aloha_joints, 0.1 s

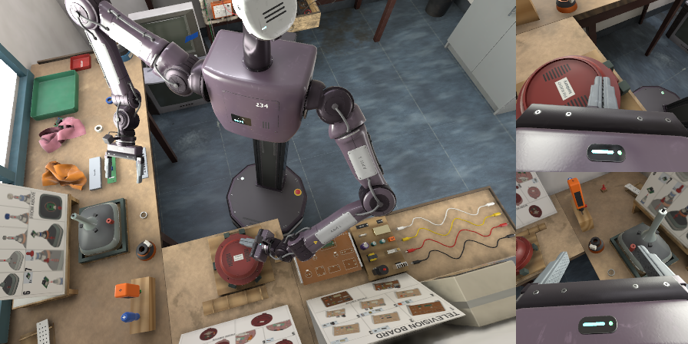R joints 17 124 -89 132 37 -3 -98, 347 -440 304, 82 7 -57, 9 -100 0, 110. L joints 47 42 -90 84 -28 22 -154, 419 24 101, -3 -82 -57, -100 7 -6, 1. Torso joints 853. Base. Camera 614 180 1255, -39 -14 -91, -27 96 -3
[0.823, 0.739, -1.564, 1.459, -0.496, 0.384, -2.695, 0.01, 0.300, 2.164, -1.555, 2.310, 0.648, -0.050, -1.703, 1.00, 0.853, 0.000, 0.000, 0.000]

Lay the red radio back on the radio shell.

[0.823, 0.741, -1.564, 1.465, -0.496, 0.381, -2.694, 0.12, 0.300, 2.166, -1.555, 2.311, 0.649, -0.049, -1.703, 1.00, 0.853, 0.000, 0.000, 0.000]
